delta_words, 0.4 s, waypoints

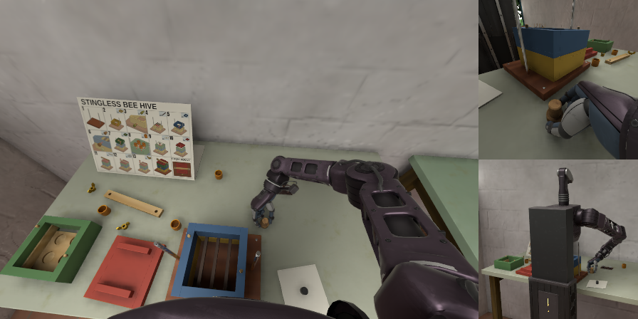R 85 631 207, 18 79 -59, -96 0 -29, 15, tips 13 20 104, 13 59 105, 5 37 61, -8 34 54, -18 33 49. Base. Camera 643, 0 80 60, 100 0 0

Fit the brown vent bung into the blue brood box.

R right 1 up 2 tipaway 4 tipleft 1 close 15t500512498i501489498m500500495r500500497l501500497 B500500500
